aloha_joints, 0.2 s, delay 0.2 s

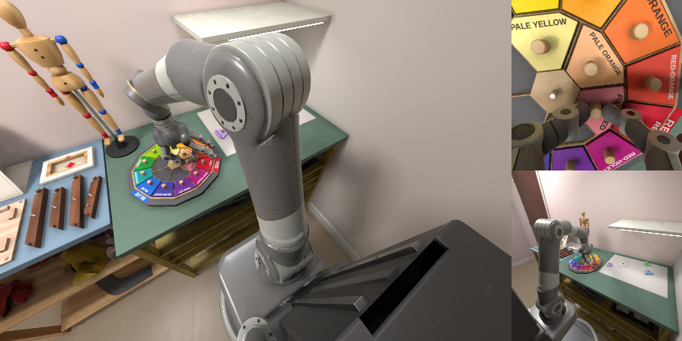R joints 1 12 19 103 -30 79 99, 530 118 49, 0 -5 -100, -19 -98 5, 13, tips 0 -20 175, 30 110 168, 0 16 179, -30 111 168. Torso joints 514. Base. Camera 4 118 556, 52 -32 -79, -52 -85 0
[0.020, 0.207, 0.333, 1.800, -0.516, 1.380, 1.726, 0.08, 0.000, -0.020, 0.175, 0.030, 0.110, 0.168, 0.000, 0.016, 0.179, -0.030, 0.111, 0.168, 0.514, 0.000, 0.000, 0.000]

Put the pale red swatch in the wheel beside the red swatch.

[0.020, 0.196, 0.331, 1.782, -0.525, 1.415, 1.707, 0.23, 0.000, -0.030, 0.175, 0.030, 0.119, 0.161, 0.000, 0.028, 0.178, -0.030, 0.121, 0.161, 0.514, 0.000, 0.000, 0.000]
